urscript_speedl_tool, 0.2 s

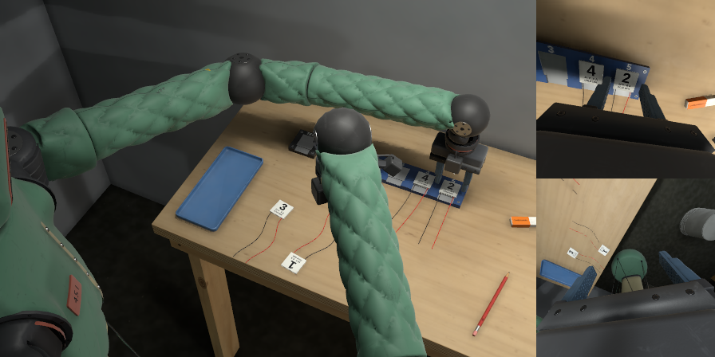R 71 922 691, 0 100 0, 30 0 -95, 110. L 353 1162 969, 0 100 0, 88 0 -47, 50. Camera 1202, -4 76 65, 100 6 0

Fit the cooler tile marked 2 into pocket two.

speedl(in_tool([0.000, -0.001, 0.000, 0.00, 0.00, 0.00]), a=5) # right
rq_move(0) # right
speedl(in_tool([0.008, -0.006, -0.001, 0.00, 0.00, 0.00]), a=5) # left
rq_move(139) # left
